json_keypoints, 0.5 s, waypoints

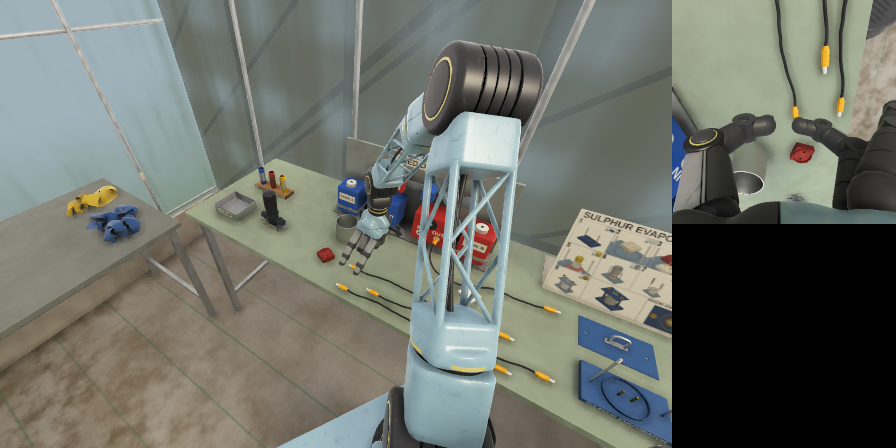R 624 -228 964, 0 2 -100, -41 91 2, 19, tips 0 -22 158, 30 125 157, 0 20 160, -30 125 157. Base. Head -23 41. Camera 17 171 1705, 70 -30 -65, -39 -92 0
{"arm": {"points": [624.5, -230.0, 1083.9, 632.3, -245.9, 963.6, 616.4, -210.2, 964.2], "thumb": [0.0, -22.4, 157.6], "index": [30.3, 124.5, 157.0], "middle": [0.0, 20.0, 160.0], "ring": [-30.3, 124.7, 156.9]}, "base": [0.0, 0.0, 0.000], "head": [-0.403, 0.714]}

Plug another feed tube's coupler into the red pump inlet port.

{"arm": {"points": [635.7, -199.7, 1046.9, 644.8, -213.3, 926.4, 624.0, -180.4, 927.5], "thumb": [0.0, -22.8, 157.6], "index": [30.3, 124.7, 156.7], "middle": [0.0, 19.9, 160.1], "ring": [-30.3, 125.0, 156.6]}, "base": [0.3, 0.0, -0.001]}
